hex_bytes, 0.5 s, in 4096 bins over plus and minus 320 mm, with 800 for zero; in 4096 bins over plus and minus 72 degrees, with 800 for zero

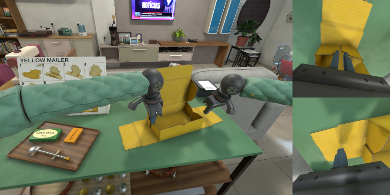R 334 463 553, -16 95 27, -91 -3 -40, 0. L 39 428 449, 8 99 13, -32 -10 94, 15. Camera 498, 2 57 82, 100 -3 0

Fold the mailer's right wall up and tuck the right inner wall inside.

82F60681782A9D27D8FFF7FC802802800800801DEA
